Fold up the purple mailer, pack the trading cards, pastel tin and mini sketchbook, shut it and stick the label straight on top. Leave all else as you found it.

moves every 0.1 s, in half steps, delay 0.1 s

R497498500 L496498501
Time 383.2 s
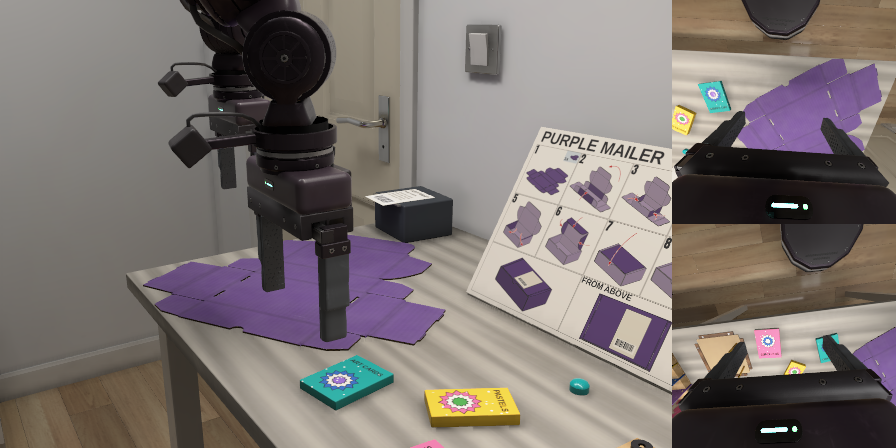C518 R491565390500600500453500588110e460471326 L469561474500600500453500588110e401476503

B503501505
B512505517
B524509531
R501500512 L502504510 B533513543
B537515550
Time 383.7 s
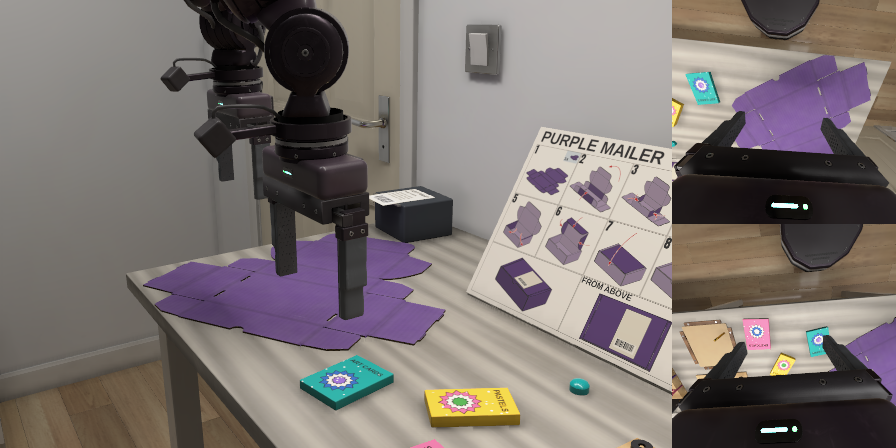C518 R496564403500600501447499585110e468471335 L468560486500600501447499585110e400476509

B536515550
L492496496 B532513544
B524509533
B512505517
hold
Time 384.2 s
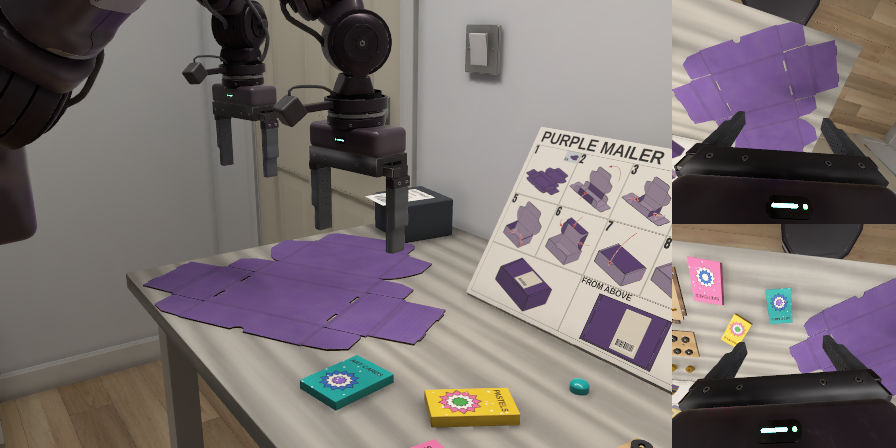C518 R505565441500600499434500575110e489471369 L464561518500600500434500575110e392476529

hold
hold
hold
hold
hold
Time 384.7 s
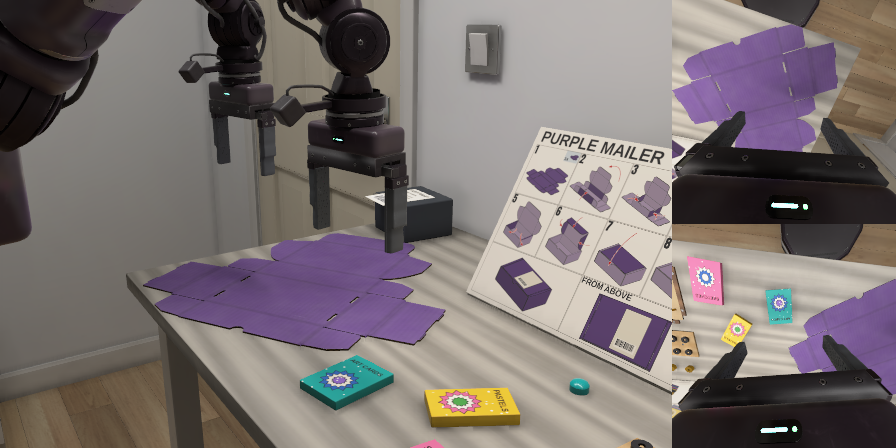C518 R505565440500600500434500575110e489471370 L464561516500600500434500575110e392476530

hold
hold
hold
hold
R498494501 L498496501
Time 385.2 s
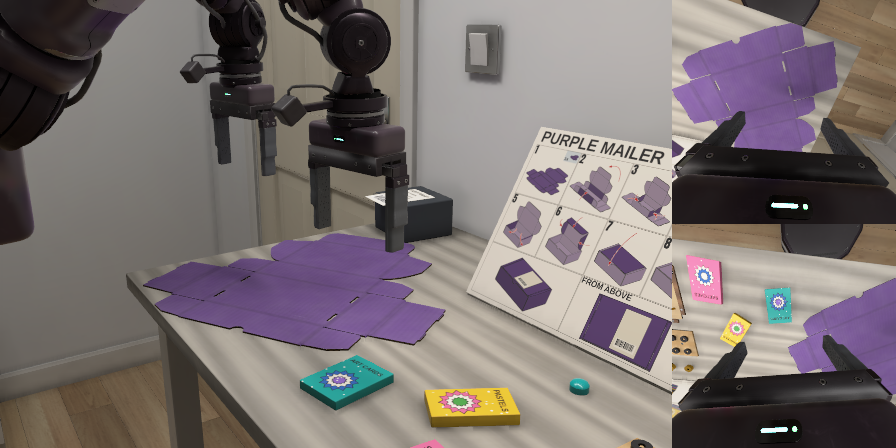C518 R505565440500600500434500575110e490471371 L464561517500600500434500575110e392476530

R498480501e503482508 L497482502e504484499
R496464501e503464508 L496464501e504466499
R494456499e503456508 L496456498e504458499
R496458498e503458508 L496460498e506462498
R497468500e503466508 L497468500e506470498
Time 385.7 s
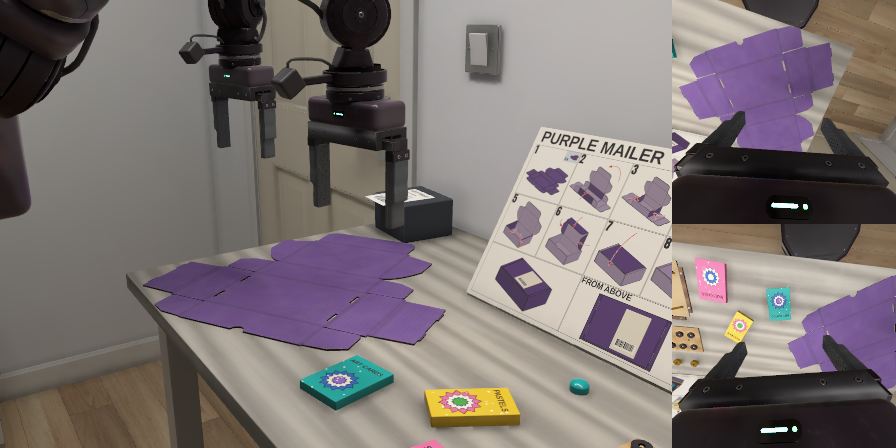C518 R505557440500600500434500575110e490464371 L464553517500600500434500575110e392469530

R498484501 L498484501
hold
hold
hold
hold
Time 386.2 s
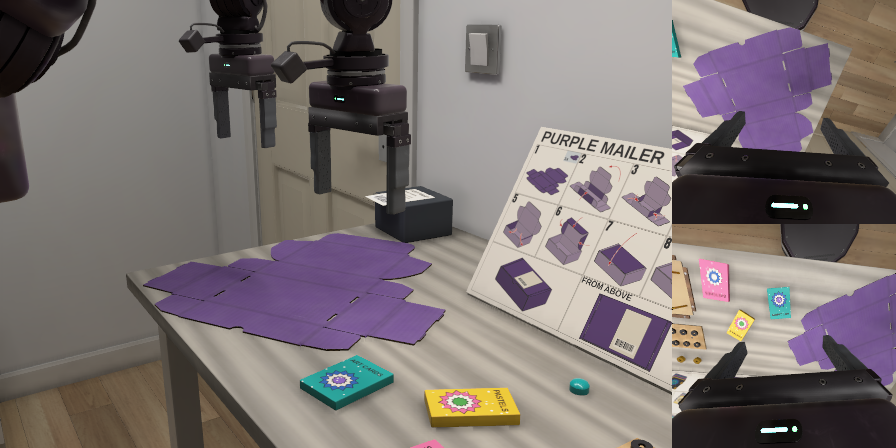C518 R505554441500600500434500575110e490460371 L464550517500600500434500575110e392465530

L494498499
R499498498
R504496495502500499500
R513492491503500498500
R521490485505500497500
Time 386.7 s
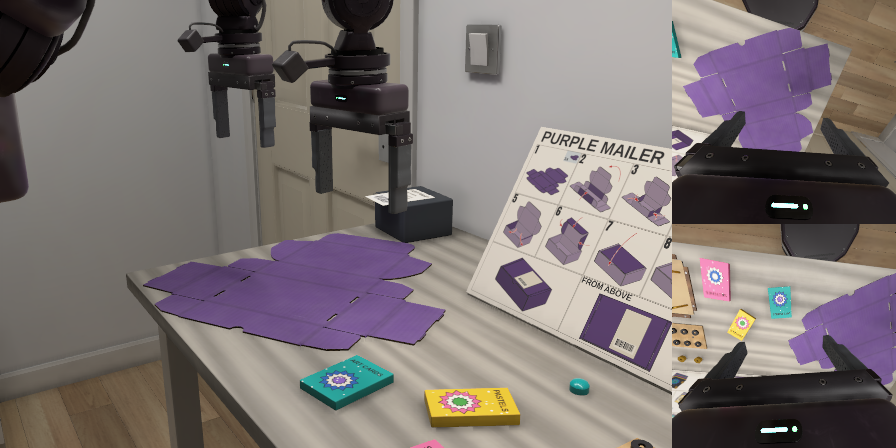C518 R506554440500600501434500575110e490460370 L464550517500600500434500575110e392465530

R529488479507500495500e492500479
R538486474508500494500e488498472
R541484468508498494500e487506465
R545486463510498493500e488514459
R547488459511498492500e485518454
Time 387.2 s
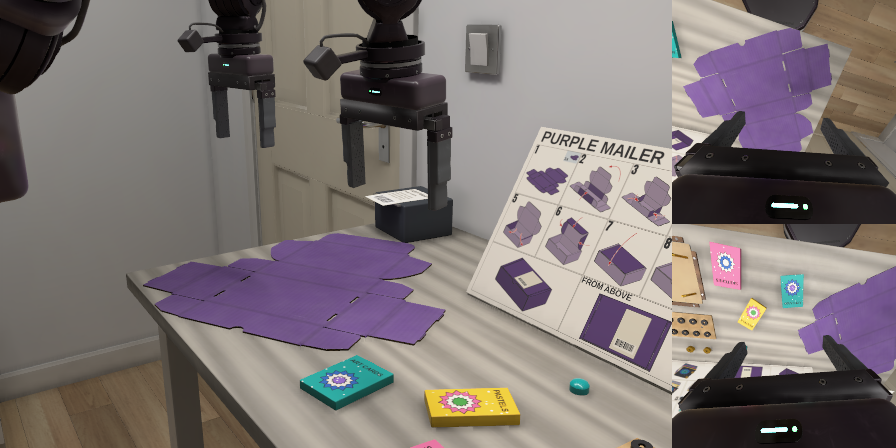C518 R517550433504600508433497574110e487462361 L464550517500600500434500575110e392465530

R545492456511496492500e485524452
R542498456513494494500e485530452
R540504460514492492500e487536453
R533512464515490494500e488546455
R526520472515488494500e491554460
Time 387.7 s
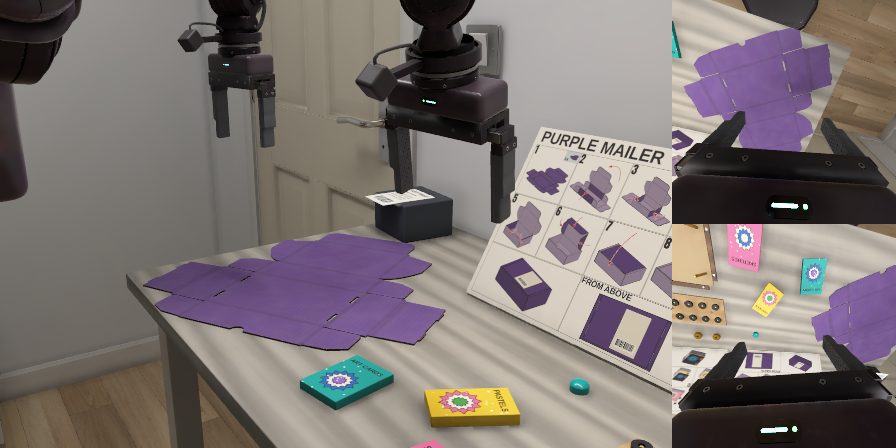C518 R530550421510597522429492569110e482470345 L464550517500600500434500575110e392465530

R521526481515484494500e496560466
R515532494514480492500e499560474
R507538507514476492500e504564485
R501542522514472492500e510572493
R494542536514470492500e516578501
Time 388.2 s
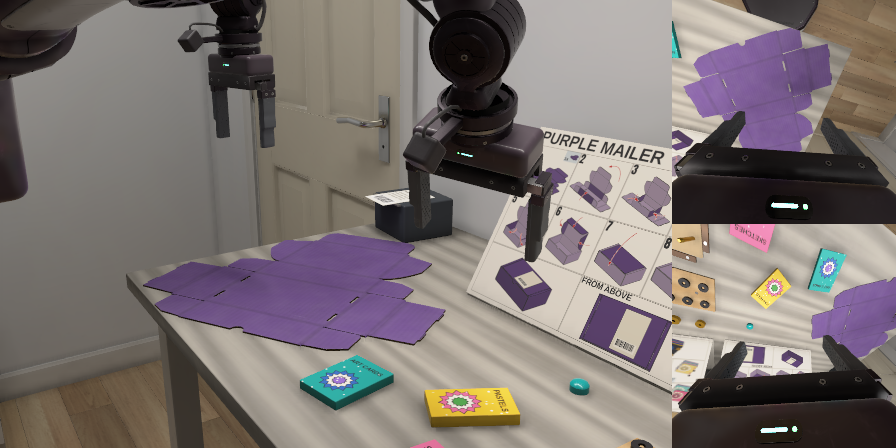C518 R535560420509592538416487552110e480487336 L464550517500600500434500575110e392465530

R487540551513466491500
R483536563512464489500e524574520
R481532570511462488500e526562530
R478524579510460483500e530554540
R473522580508460484500e528550544
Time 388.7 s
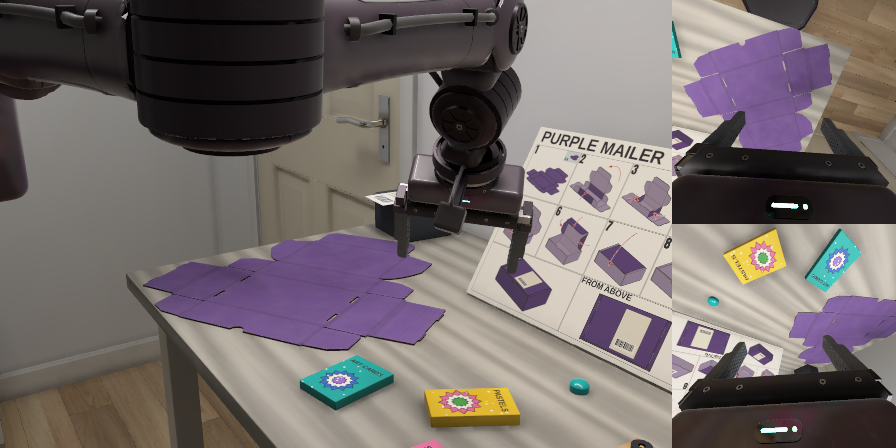C518 R532570436503586551402492519110e485506340 L464550517500600500434500575110e392465530

R472514578506462484500e529540548
R474508574505464482500e530526550
R474504570505464482500e527520549
R474500564505466482500e525512546
R476500556503470483500e523510547
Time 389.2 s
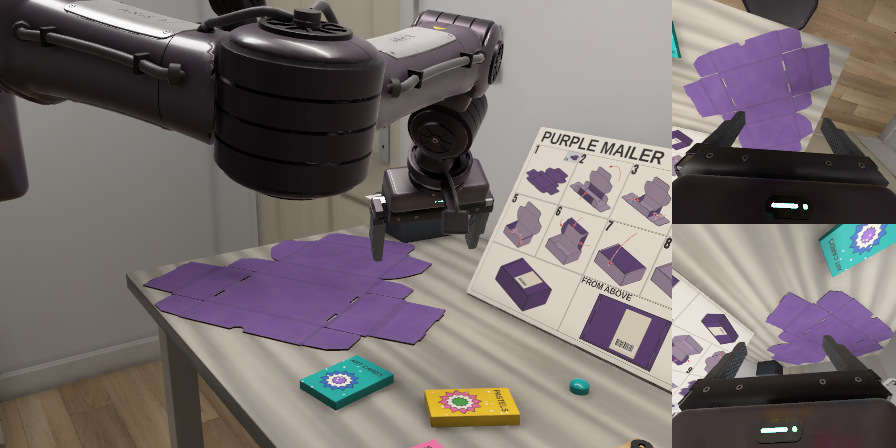C518 R527574456497583555401506485110e493515352 L464550517500600500434500575110e392465530

R480498548501474484500e520506542
R482496540500478486500e517504537
R486496532501482487500e514500530
R489498522501488492500e511496522
R492496513501492494500e507500517
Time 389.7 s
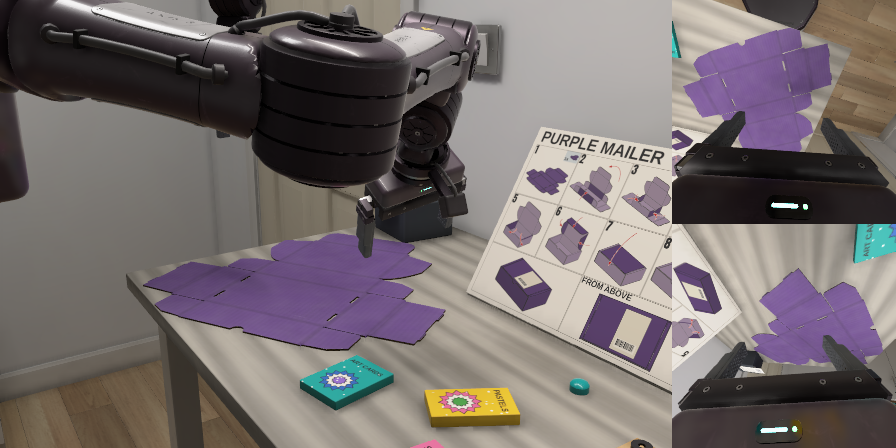C518 R522574469496583555410521461110e498515361 L464550517500600500434500575110e392465530

R493496505
hold
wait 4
R496496501
hold
R496498501
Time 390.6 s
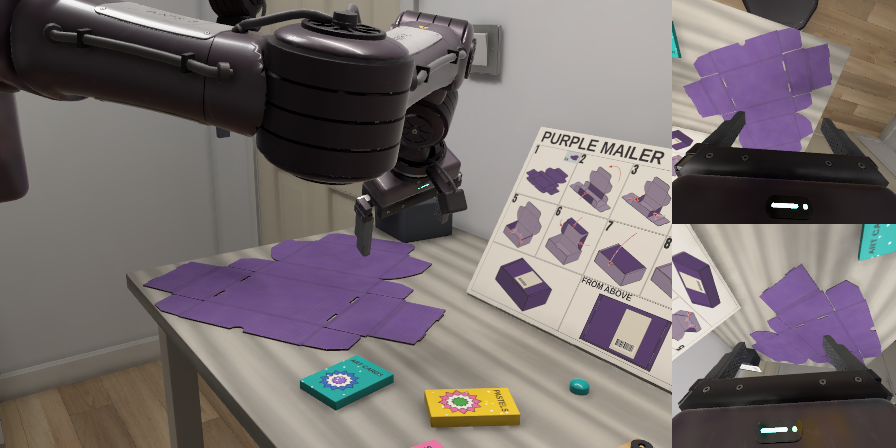C518 R521574471495583555411522459110e498515363 L464550517500600500434500575110e392465530

hold
hold
R499504506498486490460 L490510507500532500460e501492494
R502510510498474480460 L485522513500564500460e495488496
R503510515498470477460 L484528516500574500460e496496501
R505510514497470475500 L483528514500576500500e496498501
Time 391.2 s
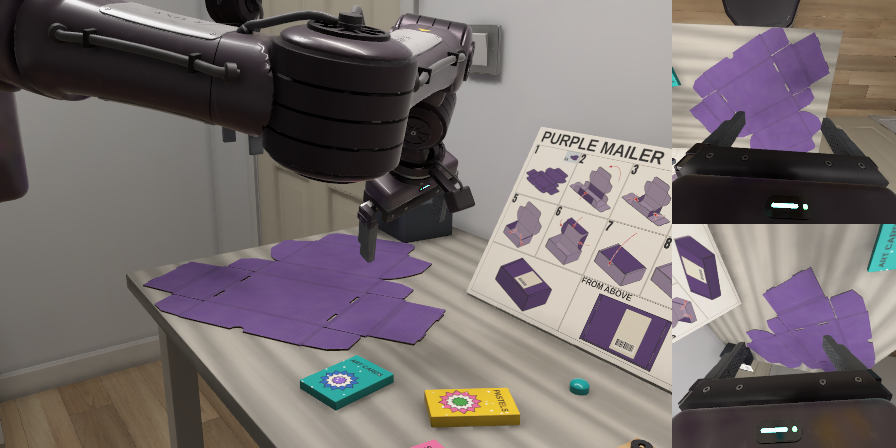C518 R521575472496584554418528450110e499515365 L463552518500600500454500589110e391464530

R505512514497470475500 L483526514500576500460e496498501
R504512512498472477460 L483526514500574500460e497498500
R504510512498470477460 L483526514500574500460e499496498
R504510512497470475460 L483526514500574500460e498504504
R504512512496470476460 L484526516499574498460e498520514
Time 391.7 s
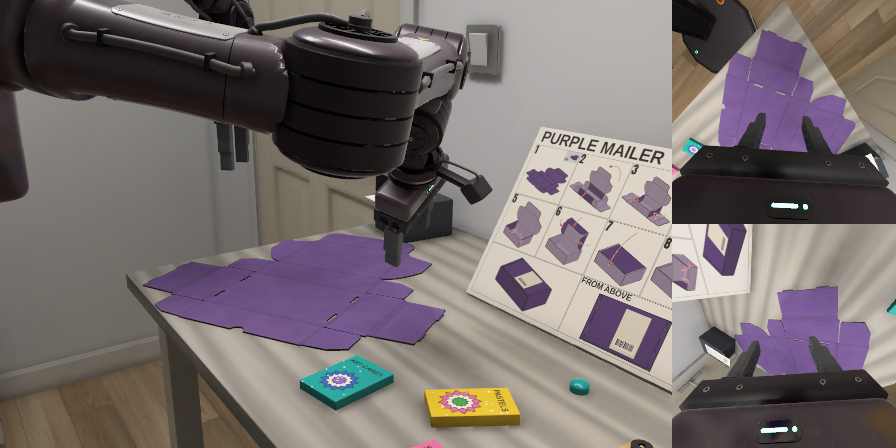C518 R524579476501586551448544427066e500516369 L459561523500600500532500595044e389462530

R503512515497470478460 L483528514500576500463e497524517
R505512514497470478460 L483528514500576500500e497524517
R505510514496470476470 L483528514500576500500e498528518
R504512512494470477500 L484526516500574500500e499526516
R504512512495470479500 L483526514500574500500e496526515
